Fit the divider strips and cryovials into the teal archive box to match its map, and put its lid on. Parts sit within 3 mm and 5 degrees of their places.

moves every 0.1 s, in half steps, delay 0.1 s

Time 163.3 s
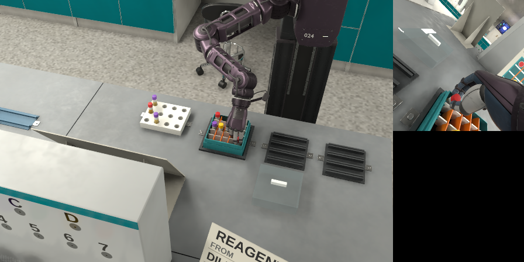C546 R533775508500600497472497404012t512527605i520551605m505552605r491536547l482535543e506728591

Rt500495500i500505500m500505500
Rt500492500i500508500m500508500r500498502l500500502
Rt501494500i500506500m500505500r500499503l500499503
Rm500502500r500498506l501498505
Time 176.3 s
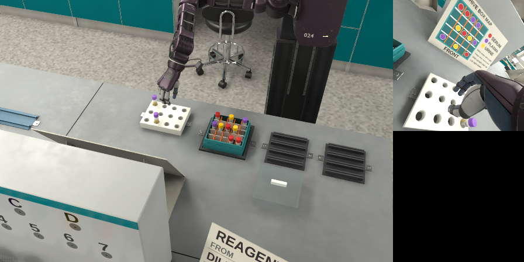C546 R469767553499600500439499421027t512520605i520559605m505559605r492534556l482533550e497706635

R421518560500512500500
R445528541
R474536520
R495530505
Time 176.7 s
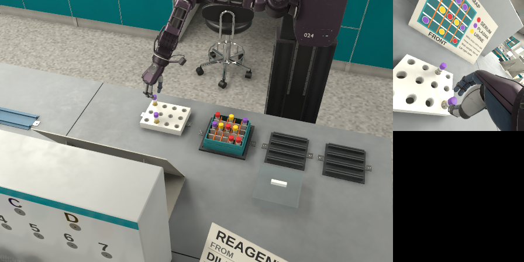C546 R455771564500600500434500425027t512520605i520559605m505559605r492534556l482533550e498703639

R504516499
hold
hold
hold
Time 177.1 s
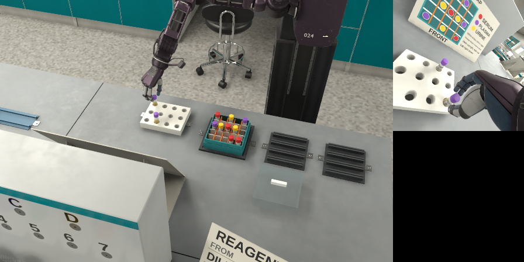C546 R455774564500600500434499425027t512520605i520559605m505559605r492534556l482533550e497704638

hold
hold
hold
R503500497
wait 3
Rt500506500i500496500m500495500
hold
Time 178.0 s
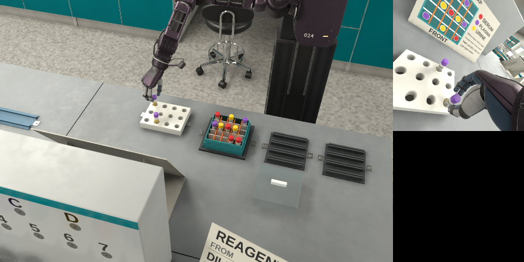C546 R455774564500600500434500425027t512520605i520559605m505559605r492534556l482533550e497704638

Rt500506500i500496500m500495500
Rt500505500i500496500m500495500
Rt500505500i500496500m500495500
Ri500496500m500495500
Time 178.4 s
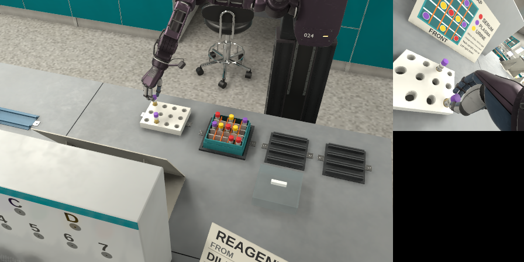C546 R455774564500600500434500425015t512526605i520554605m505554605r492534556l482533550e497704638

Rt500500499i500496500m500500499
Ri500495500m500501499
Rt501508498i499499500m500496499
Rt501514497i499498499m500494499r500500498l501500499
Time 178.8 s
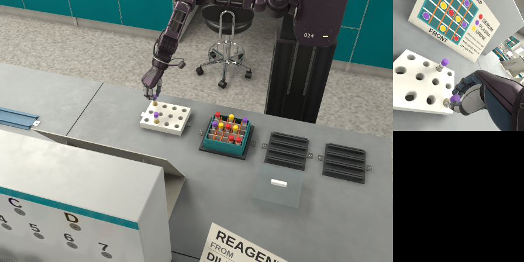C546 R455774564500600500434499425013t512526605i520550606m505553605r492534556l482533550e497704638

R502496501t501512498i499499499l501500498
R502480501t501511497i499496498m499494497r500500497
R502458499i499495498m499493497l501500498e502500514
R504428499r500500498l500500498e504496520
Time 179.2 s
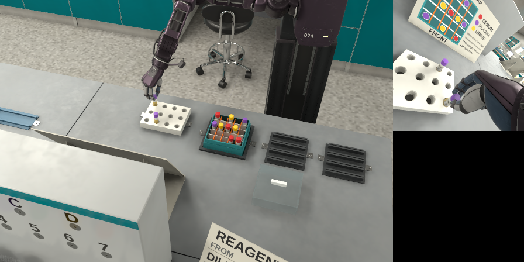C546 R455773564500600500434500425011t513529605i520552605m505552606r492534554l482533548e498704638

R509410495r500500498l500500498e506488519
R531420477502496499500t501511497r500500498l500500498e501494504
R558446454502492499500e497504488
R579472434500486500500t501513496m500492497r500500498l500501498
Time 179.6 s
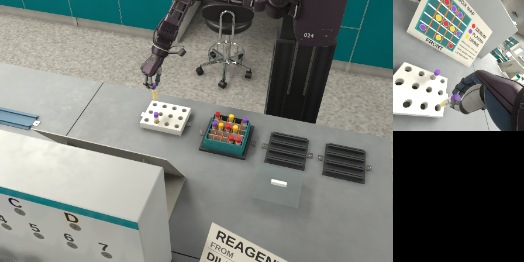C546 R457759563500600500434500425011t513529605i520551605m505552606r492533551l482533546e498702642

R590490429500482500500t501514495i499494498r500500498
R595498425500480500500t501515495m500491496
R595500425499480498500r500501498l500501499
R595500425499480498500
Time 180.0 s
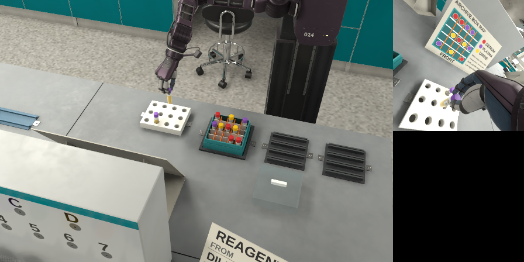C546 R473755550499600500443500418010t513529605i520551605m505552606r492533549l482534544e497705635

R595500425500480500500
R593500425500480500500
R593498425500480500500
R594498427500480500500t500514495r500501499
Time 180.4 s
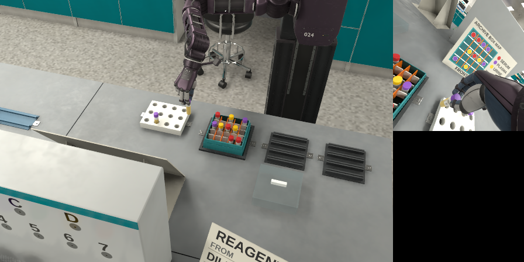C546 R491755535500600500454500411010t513529605i520551605m505552606r492534548l482535543e496711623

R594498427500480500500
R596500427498480501500
R592502428498482501500
R575514441500488500500
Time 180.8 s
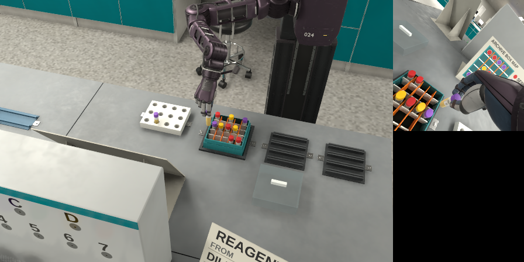C546 R509755520500600500467500406010t512529605i520551605m505552606r492535547l482535543e498718607

R554526457
R531530479
R513526494
R502516501
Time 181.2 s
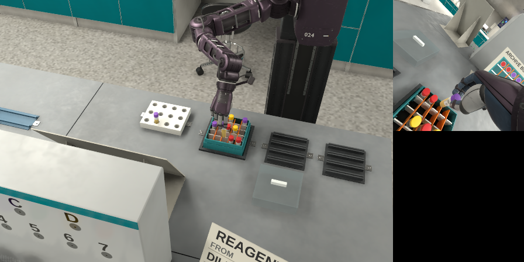C546 R520760511500600501472501404010t512529605i520551605m505552606r492535547l482535543e502723596

R501506502498500501500
hold
hold
hold
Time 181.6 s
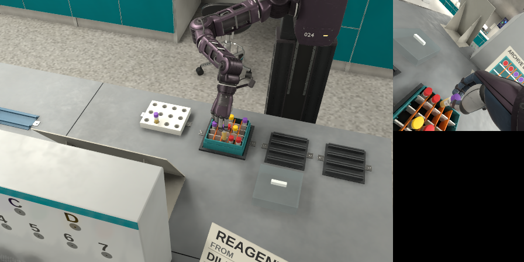C546 R520762511500600500472500404010t512529605i520551605m505552606r492535547l482535543e502723597

hold
R503498503
hold
R501498504
R501498502
hold
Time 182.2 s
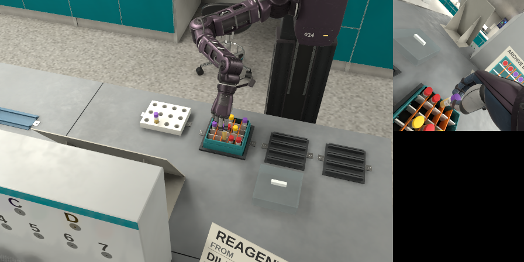C546 R520762511500600500472500404010t512529605i520551605m505552606r492535547l482535543e502723597

hold
R504506501501500504500
R507514502502500506500
R507528504
R505536503
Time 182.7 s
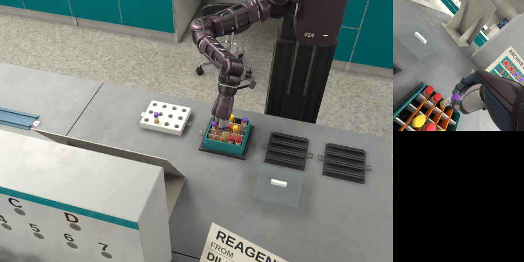C546 R520763511498600501472500404010t512529605i520551605m505552606r492535547l482535543e502724597

R502542501
R502542499t499514495m500490495r499501500
R502536501
R502526501
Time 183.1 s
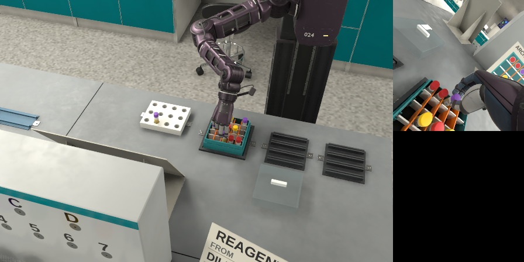C546 R520772511498600501472500404010t512529605i520551605m505552605r492535547l482535543e503726597

R502514501
R502506501
R502502501
hold
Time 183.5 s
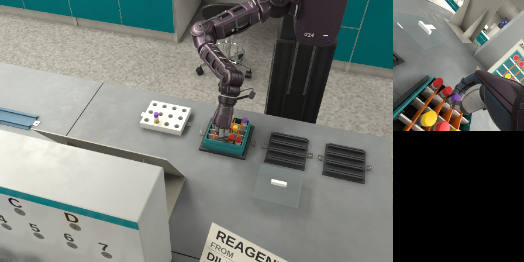C546 R521774512497600501472500404010t511528605i520550605m506552605r491536547l482535543e503728597

Rt501515496i499496499
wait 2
Rt501507498i500498499m500495498
Rt500500499i500499500m500499500
Rt500498500i500502500m500502500
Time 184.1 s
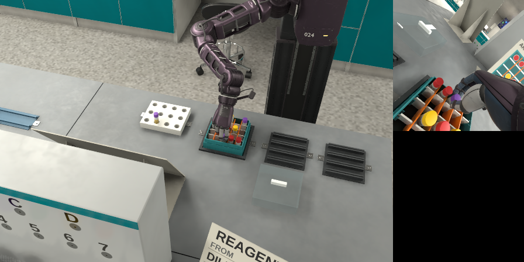C546 R521775512497600501472500404011t511528605i520551605m506552605r491536547l482535543e503728597

Rt500496500i500504500m500504500
Rt500491500i500509500m500509500r500500501l500500501
Rt501492499i500509500r501497503l500499503
Rt501496499i500504500m500503500r500498505
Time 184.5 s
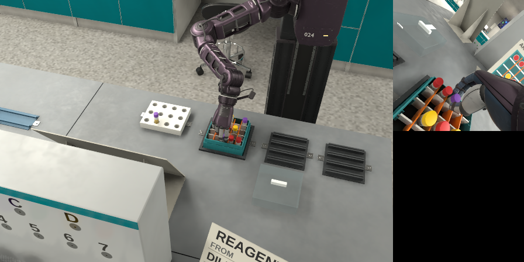C546 R520775512497600501472500404020t511523605i520555605m506556605r491536547l482535543e503728597

Rr500499503l501499504
Rr500500502l501499503
Rr500500502l501499503
R502492501
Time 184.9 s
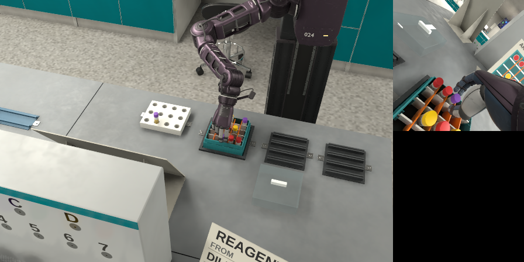C546 R520775512497600501472500404028t512519604i520559605m506560605r492534552l482533548e503728597

R502482501r500500502
R489470505r500500502l500500501
R469460515500504500500
R441464527500508500500
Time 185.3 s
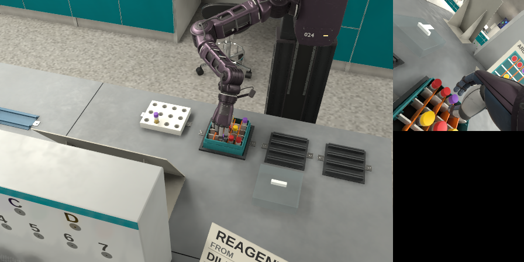C546 R520772512497600501472500404028t512519604i520559605m506560605r492533554l482533549e503727597

R415478539500512500500
R401494545500514500500
R395498549499516498500
R397498548499516498500
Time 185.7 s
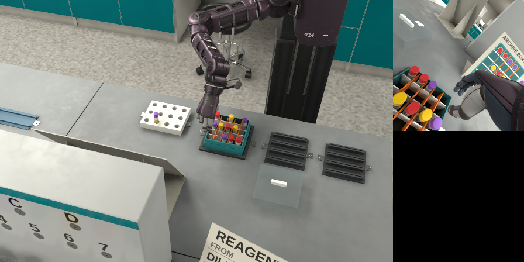C546 R505767518498600501465500406028t512519604i520559605m506560605r492533555l482533550e499722606

R395498547499518498500
R395500547500516500500
R397500546500516500500
R395498549500516500500
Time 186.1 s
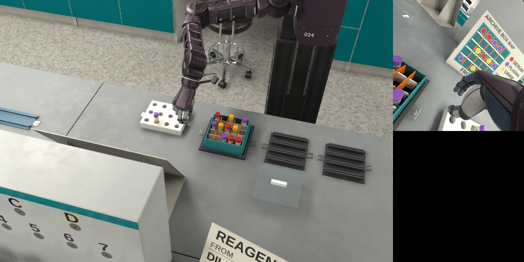C546 R485767528499600501455500411028t512519604i520559605m506560605r492533555l482533550e497718616

R397498548500516500500
R406506542500514500500
R428520533500510500500
R454532521
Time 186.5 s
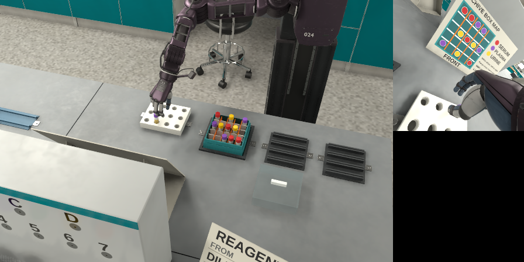C546 R465768537500600501446501416028t512519604i520559605m506560605r492533555l482533550e496715620

R480534510
R497526503
R504514499
hold
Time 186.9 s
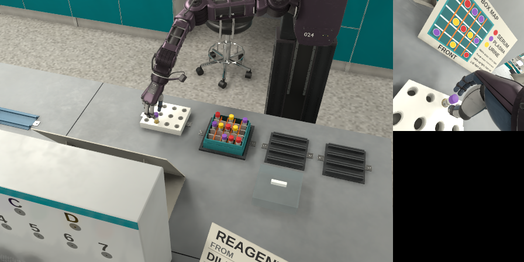C546 R458774540500600501444501417028t512519604i520559605m506560605r492533555l482533550e496716620

hold
hold
Rt500504500i500496500m500494500
hold
Rt500504500i500496500m500494499
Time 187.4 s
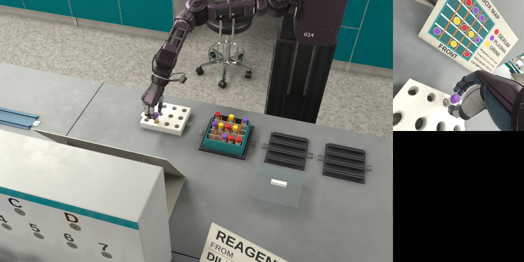C546 R458774540500600501444501417026t512520604i520558605m506558606r492533555l482533550e496717620

Rt500504500i500496500m500494499
Ri500496500m500495500
Rt500503500i500496500m500496500
Rt500499500i500496500m499500500
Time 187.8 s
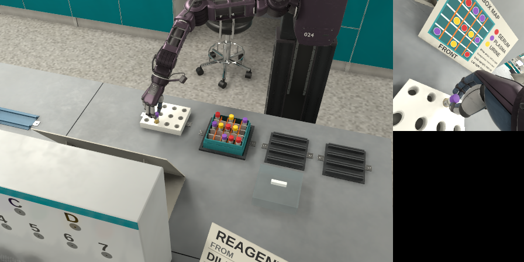C546 R458774540500600501444501417015t512525604i520553605m506551605r492533555l482533550e496717620

Ri500496500
Rt500501500i500498500m500499500
Rt501507498i499499499m500497499
Rt501510498i499499499m500496499r500500498l500500498
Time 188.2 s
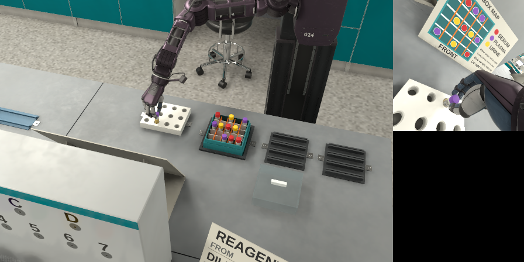C546 R458774540500600501444500417014t512523604i520550605m505550605r492533555l482533550e496717620

Rt501507498l501500498
R502488501t501507499i499496499r500500497
R502468501t500507498m500496498l501500498
R502440499t500508498i499495498r500500498
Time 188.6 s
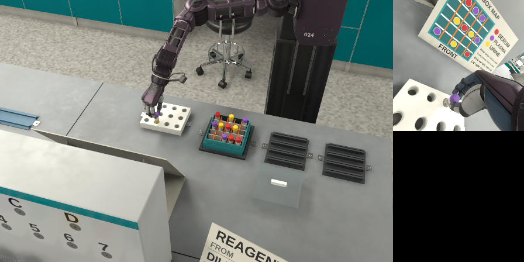C546 R458774540500600501444501417012t513526604i520551605m505549605r492533553l482533548e496716620

R502414499t500509498i500495498m500495498r500500498l500500498
R521410492500498500500r500500498l500500498
R554430476500492500500r500500498
R587462461500486500500
